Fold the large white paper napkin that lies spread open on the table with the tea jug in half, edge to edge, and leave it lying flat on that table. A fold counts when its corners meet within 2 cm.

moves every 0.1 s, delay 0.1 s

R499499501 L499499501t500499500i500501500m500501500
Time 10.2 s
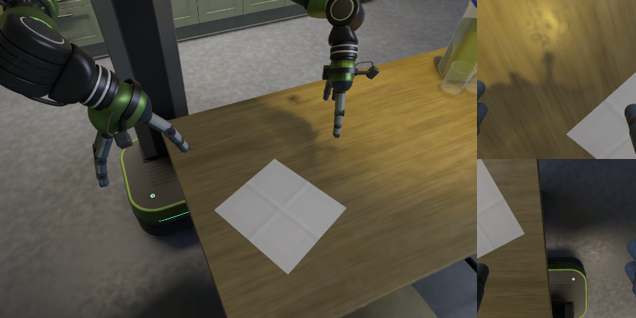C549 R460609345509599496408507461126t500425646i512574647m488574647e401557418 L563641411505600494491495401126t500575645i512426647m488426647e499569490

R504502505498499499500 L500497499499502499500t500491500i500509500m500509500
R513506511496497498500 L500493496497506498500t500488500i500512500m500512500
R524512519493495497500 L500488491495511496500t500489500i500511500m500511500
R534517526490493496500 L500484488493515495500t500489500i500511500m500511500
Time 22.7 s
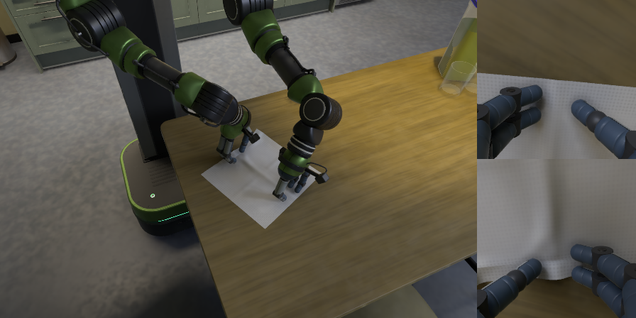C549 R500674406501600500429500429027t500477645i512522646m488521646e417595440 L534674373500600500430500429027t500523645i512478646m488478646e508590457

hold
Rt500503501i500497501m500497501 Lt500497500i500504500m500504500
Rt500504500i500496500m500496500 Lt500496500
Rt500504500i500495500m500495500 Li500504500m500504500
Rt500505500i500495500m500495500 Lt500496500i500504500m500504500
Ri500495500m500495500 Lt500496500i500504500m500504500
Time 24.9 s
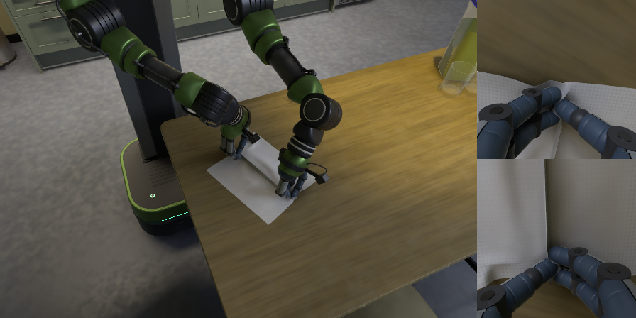C549 R500674406501600499429500429000t500493645i512502646m488503646e417595440 L534674372500600500430500429000t500507645i512496647m488497646e508590457

Lm500517491
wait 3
R498498502 L499497502
R498492502499500501500 L499492503499500501500
R499483502498500503500 L499483503497500503500
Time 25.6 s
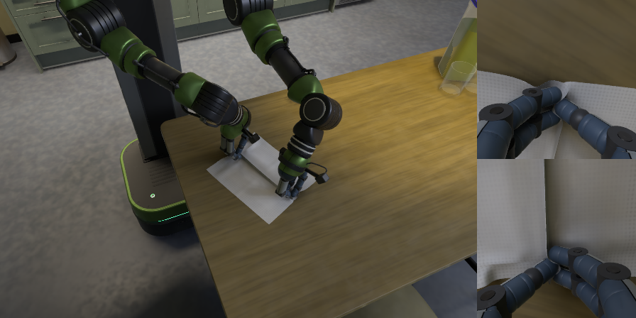C549 R500674406500600499429500429000t500493645i512502646m488503646e417595440 L534674373500600500430500429000t500507645i512496647m488498646e508590457

R500474502496500504500 L499474502495500505500
R500470502495500505500 L499470502494500506500
R499471501495499505500 L500471501494500506500
R499480500496500504500 L499479501495500505500
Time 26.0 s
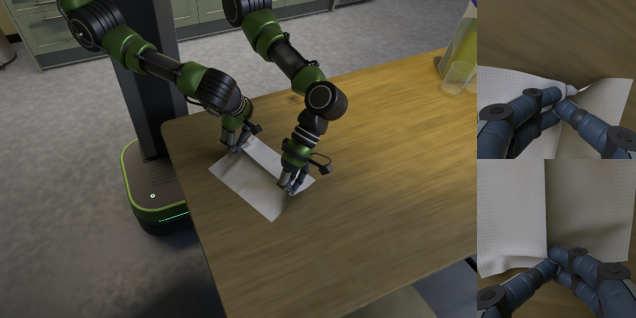C549 R500666407496600495430494429000t500493645i512502646m488503646e417596442 L534666373495600495430492429000t500507645i512496647m488498646e507592461

R499489500
R499495500499500501500
R499498501
L499499501
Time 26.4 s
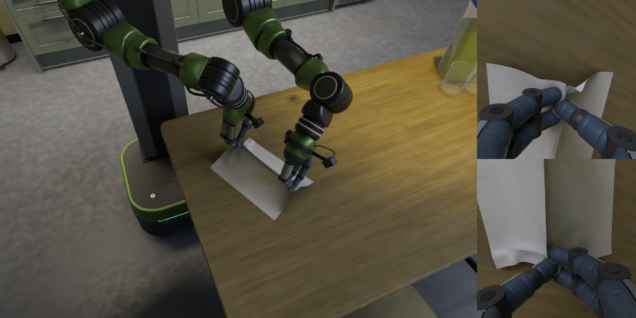C549 R500663406493600493430490429000t500493645i512502646m488503646e417596442 L534662373491599491431488429000t500507645i512496647m488498646e507593463

hold
hold
hold
R499500501
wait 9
R498487499497499503500 L500487501496498504500
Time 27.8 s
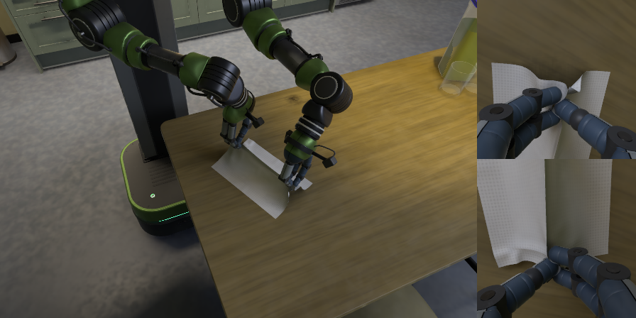C549 R500663407493600493430490429000t500493645i512502646m488503646e417596442 L534662373491599491431488429000t500507645i512496647m488498646e507593464

R497475498493497505500 L501475502492496507500
R496464497490493508500 L504464506488492510500
R494461495489489509500 L507461510486488511500
R492464493490485508500 L508464514486485511500
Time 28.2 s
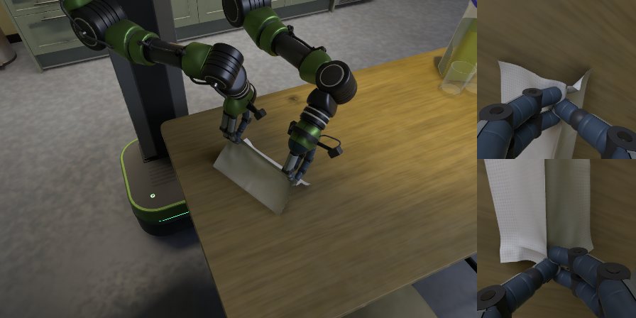C549 R499655405488598485434481427000t500493645i512502646m488503646e418596443 L535655373485597482436477427000t500507645i512496647m488498646e507595467

R491469492490482508500 L509470516487482509500
R492478493490481507500 L510478519487482509500
R495485497489482507500 L510485522486482508500
R500495508488486507500 L512494528484486509500
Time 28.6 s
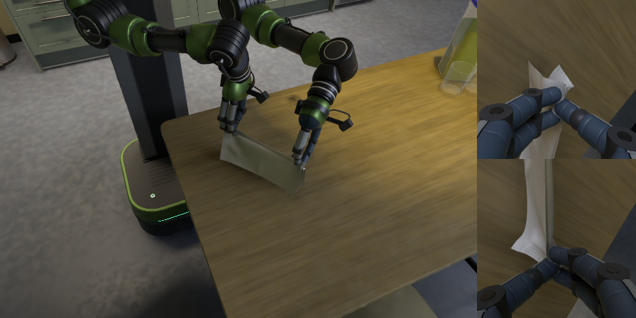C549 R497646403485595472451468419000t500493645i512501646m488503646e420595444 L538646378479591465454459421000t500507645i512496647m488498646e504600478

R506503519487491507500 L514503533483490508500
R511514529488495506500 L515514537486495507500
R514522534491498504500 L515523538489498505500
R515528536 L515529537493499503500
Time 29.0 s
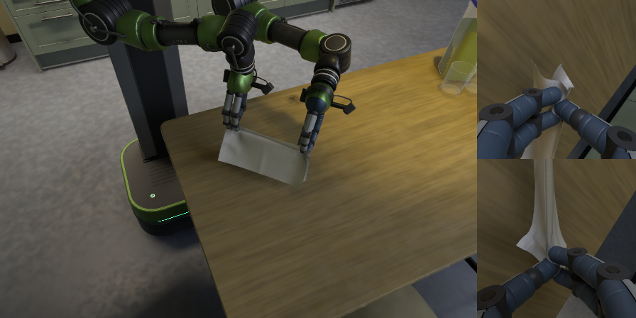C549 R499647408481589458462454420000t500493645i512501646m488503646e422595448 L542647388476582448466443425000t500507645i512496647m488498646e499604489

R515532535497500501500 L515532535
R514533535 L514533534
R514533535 L514533534
R514533535 L514533535500500500500
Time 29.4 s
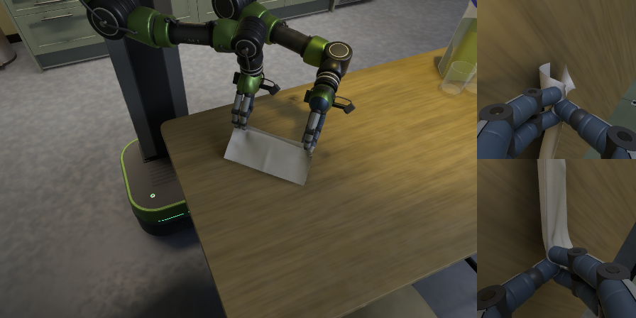C549 R504657419480587454463450421000t500493645i512501646m488503646e425594452 L548657399475579444468439428000t500507645i512496647m488498646e499605493

R514533535 L514532534
R513529532 L513529532
R511524529 L512524529
R509518525 L510518525
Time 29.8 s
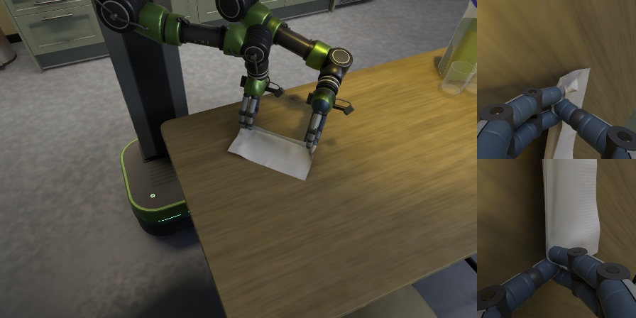C549 R509668430479586454464450422000t500493645i512501646m488503646e430591456 L552668410475579443468438428000t500507645i512496647m488498646e501604494

R508512521 L508512520
R505507514 L504507513
L502503507
L500500503
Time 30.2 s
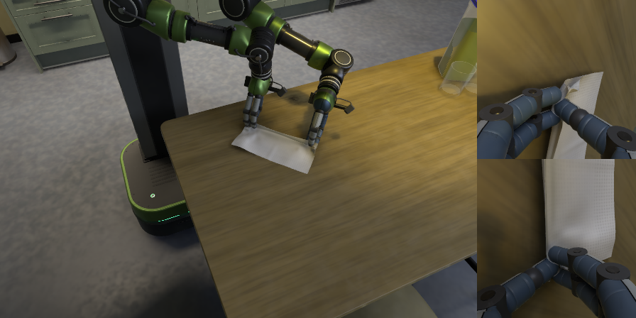C549 R512672436480587454463450421000t500493645i512501646m488503646e434589458 L555672416475579444468438428000t500507645i512496647m488498646e503604495

hold
hold
hold
hold
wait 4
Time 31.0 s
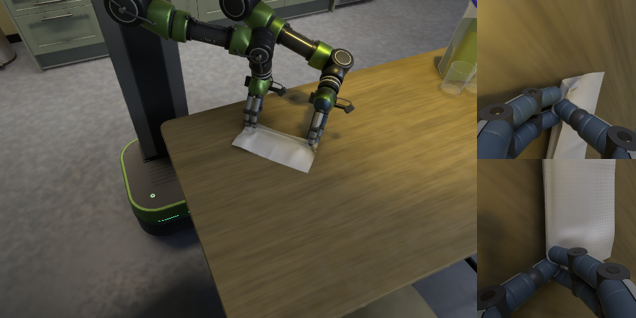C549 R512672436480587455463450421000t500493645i512501646m488503646e435589458 L555672416475579444468439428000t500507645i512496647m488498646e504604495

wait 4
R499498501t500519489i500485492m500485492 L500498501t500480489i500517491m500514492
R499497502500500501500t500508495i500497496m500496496 L500497503500501500500t500492495i500506496m500504497
R500496504501500500500t500495500i500510500m500508500 L502496505502501499500t500505500i500493499m500491500
R501494507503499499500t500490501i500513500m500512500 L503495507504501498500t500510501i500489500m500487501
R502491509508499497500t500488502i500514501m500513501 L503491509509500496500t500512502i500488501m500487501
R502487508512500495500t500493501i500509501m500508501 L502487508514500494500t500508501i500492501m500492501
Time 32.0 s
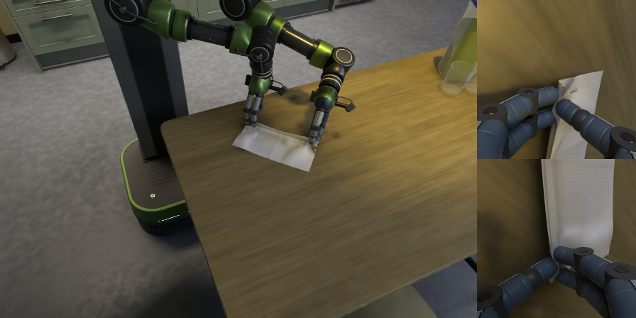C549 R512672437480587455464451421000t500492644i512506646m488506645e435589458 L556671417475580445467439428000t500508644i512493646m488494646e504604495

R499482504515500494500i500504501 L500482503519500492500t500502500i500497500m500497500
R496480498517500492500 L499479496522500490500
R490483489518500492500t500501500i500499500 L496482486523500489500i500501500
R486488481518500492500 L493487478523500489500m500501500
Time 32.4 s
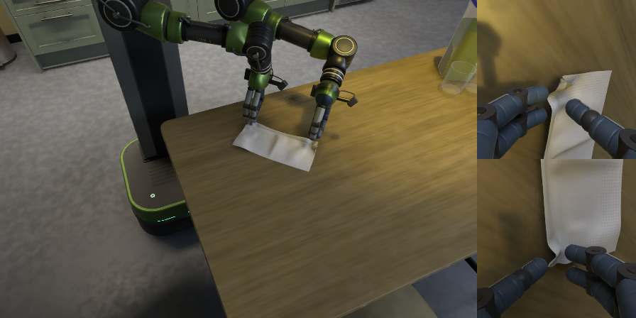C549 R513667439486594468461465415017t500483645i512517647m488516647e430592456 L557667419481590461463457418016t500517645i512484647m488484647e500605496

R485499479518500492500 L493498476522500489500
R488509482517500492500 L494508479522500490500
R492518491516500493500 L496516488520500491500
R497521498513500494500 L499519496516500492500
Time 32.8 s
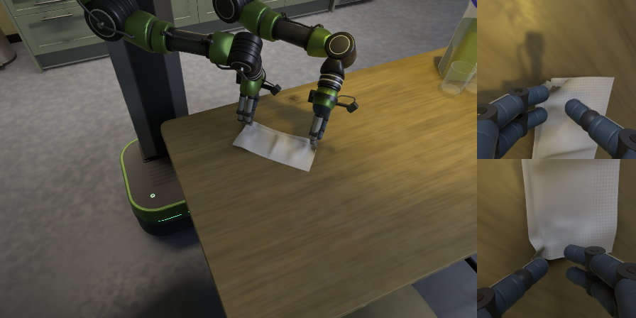C549 R509666434494599488459487410015t500484645i512516647m488516647e423595451 L555666413493599485459483410015t500517645i512485647m488485647e500604491

R500520504509500496500 L500519503511500494500
R501517506 L502516506
R501512505 L501512506
R500507503 L500507504
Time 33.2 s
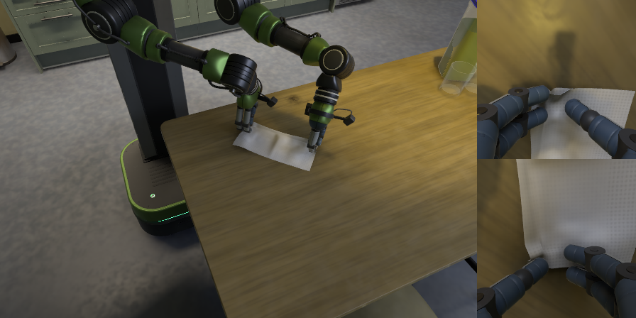C549 R509672434499600500459500409015t500484645i512516647m488516647e424594448 L556672412500600500458500409015t500517645i512485647m488485647e501603487

hold
R498500501 L499500501
R498494501t500499500 L499494501m500499500
R498488501 L499487501
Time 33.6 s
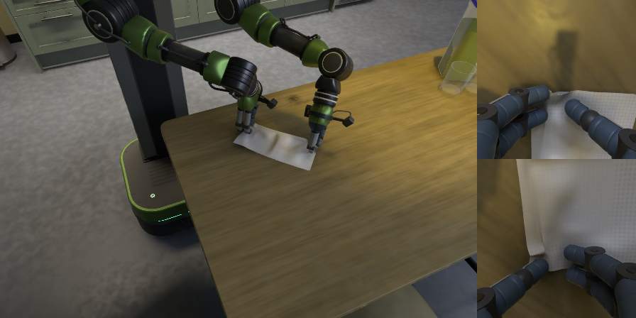C549 R509674434500600500459500409015t500484645i512515646m488516647e424594448 L556674413500600500458500409014t500517645i512485647m488485647e501603487

R499487501 L499486501
hold
hold
R499498500
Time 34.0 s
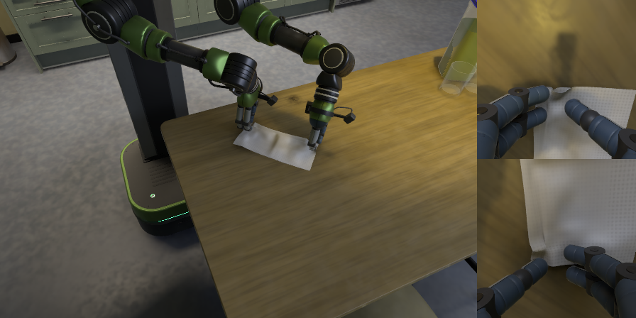C549 R509671435500600500459500409016t500483645i512515647m488516647e423594449 L556671413500600500458500409015t500517645i512485647m488484647e500604488

hold
hold
L499499500
hold
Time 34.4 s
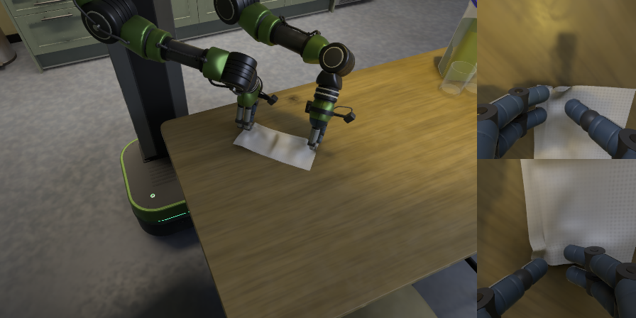C549 R509670434500600500459500409016t500483645i512515647m488516647e423594448 L556670413500600500458500409015t500517645i512485647m488484647e500604488

L499499499
hold
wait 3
R498485502493500496500t500491500i500509500m500508500 L499484505492500499500t500509500i500491500m500492500
R496470504487500492500t500483500i500517500m500517500 L499469510485500497500t500517500i500483500m500483500
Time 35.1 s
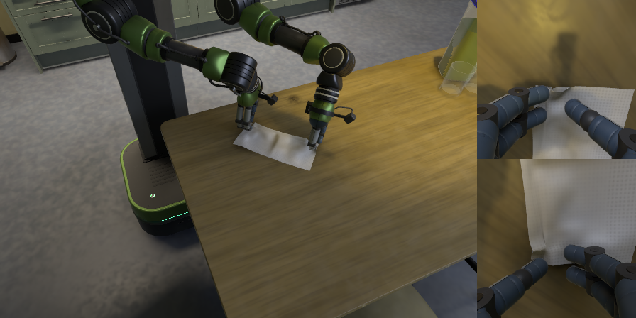C549 R509670434500600500459500409016t500483645i512515647m488516647e423594448 L556670413500600500458500409015t500517645i512485647m488484647e501603488

R493455507481500488500t500479500i500521500m500521500 L499455518478500496500t500521500i500479500m500479500
R489448510479500487500 L498449526476500495500i500484500
R487448511479501486500 L498448531475500495500
R487452510479501487500 L499452534476500494500
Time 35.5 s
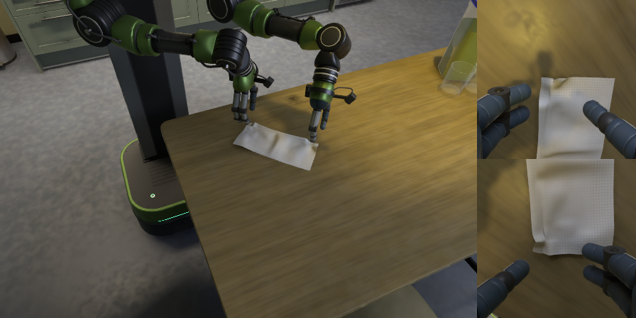C549 R508659436510598484459489410054t500463646i512534647m488535647e413600455 L556659417503598481458484410053t500536645i512466647m488465647e493606496

R489462509480500488500 L500462531477500495500
R491472507482500489500 L500472525480500495500
R494484505 L499484516486500497500
R496492503493500496500 L499491508
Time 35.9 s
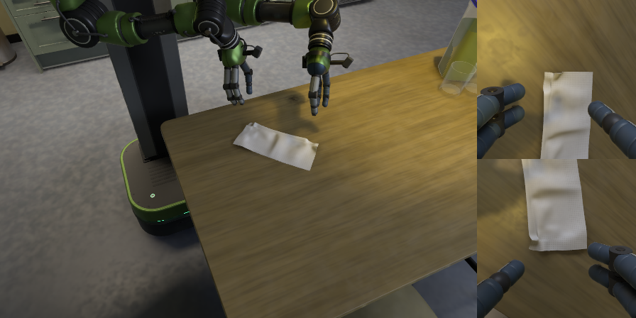C549 R505646438523590463456475414060t500461645i512537647m488538647e401604461 L556646426509590457457465417059t500539645i512462647m488462647e483607505

L499497503
hold
hold
R499499501
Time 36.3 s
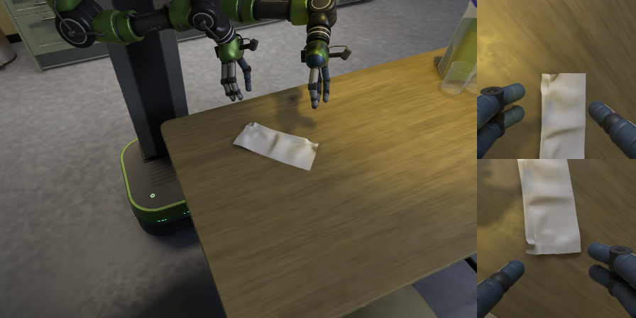C549 R504644438526587457455472415060t500461645i512537647m488538647e398605462 L557644428510587451456460420059t500539645i512462647m488462647e481607506

hold
hold
L498499501
hold
hold
L499500501
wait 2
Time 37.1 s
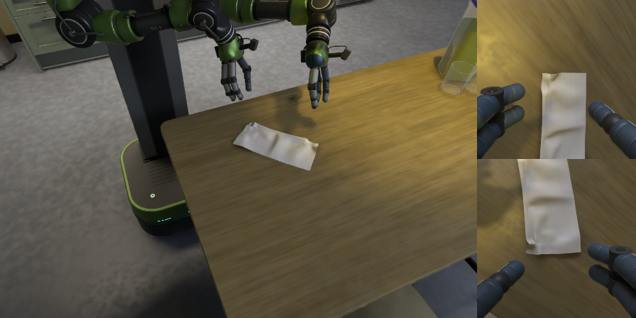C549 R504644439526587457455472415060t500461645i512537647m488538647e398605462 L556644428510587451456460419059t500539645i512462647m488462647e481607506

L499499501
hold
hold
hold
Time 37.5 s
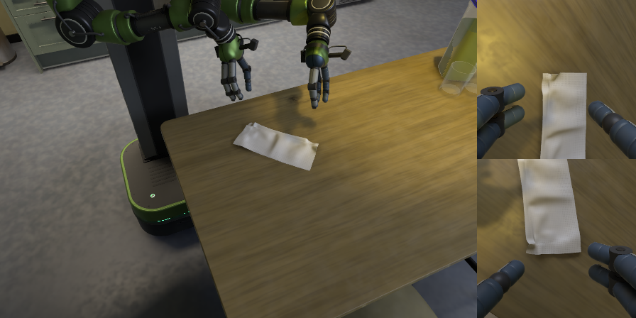C549 R504644439526587457455472415060t500461645i512537647m488538647e398605462 L556644428510587451456460419059t500539645i512462647m488462647e481607506

hold
hold
hold
hold
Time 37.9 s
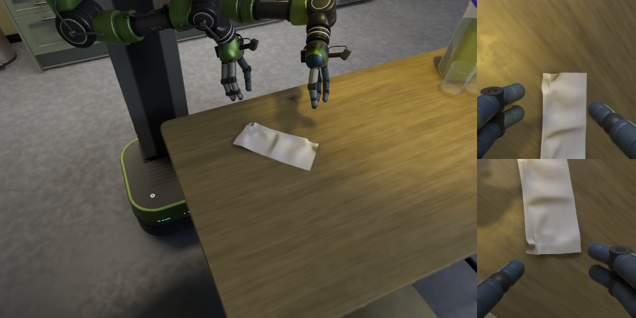C549 R504644439526587457455472415060t500461645i512537647m488538647e398605462 L556644428510587451456460419059t500539645i512462647m488462647e481607506

done
